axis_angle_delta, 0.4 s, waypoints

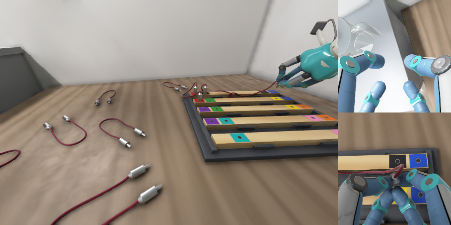R 517 -378 85, 70 3 -72, -51 -68 -53, 0, tips 0 -11 121, 14 0 122, 0 3 117, -6 0 118. L 463 459 430, 52 23 -82, 51 -85 8, 35, tips 0 24 123, 24 0 123, 0 -24 123, -24 0 123. Base. Head -3 32. Camera 167 -5 199, 85 -4 -52, -5 -100 0

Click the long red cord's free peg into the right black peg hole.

right position: 2.5 -0.1 -0.8; rotation: -0.03 -1.00 -0.05 0.4; gripper: 0.0; thumb: 0.0 2.2 -1.6; index: -3.5 0.0 -3.1; middle: 0.0 -2.4 -2.1; ring: 2.5 0.0 -2.2
left position: 0.0 0.0 0.0; gripper: 3.5; thumb: 0.0 0.0 0.0; index: 0.0 0.0 0.0; middle: 0.0 0.0 0.1; ring: 0.0 0.0 0.0
base: 0.0 0.0 0.0
